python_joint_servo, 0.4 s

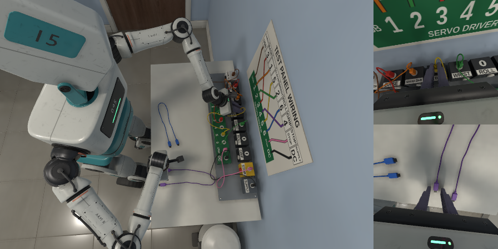R joints 67 41 -94 124 -115 84 71, 319 -135 25, 0 0 -100, 24 -97 0, 33. L joints 91 34 -119 89 -142 55 97, 663 235 85, 69 16 -71, 22 -98 0, 11. Torso joints 334. Base. Camera 446 -267 1069, -5 35 -93, 99 16 1
right.servo_j([1.176, 0.720, -1.643, 2.173, -2.002, 1.469, 1.247])
right.gripper.move(0.033)
left.servo_j([1.580, 0.590, -2.074, 1.557, -2.481, 0.962, 1.694])
left.gripper.move(0.011)
torso.move(0.334)
base.move(0.000, 0.000, 0.000)

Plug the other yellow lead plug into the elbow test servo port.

right.servo_j([1.155, 0.719, -1.658, 2.155, -2.031, 1.448, 1.236])
left.servo_j([1.582, 0.591, -2.074, 1.560, -2.477, 0.963, 1.693])
left.gripper.move(0.000)
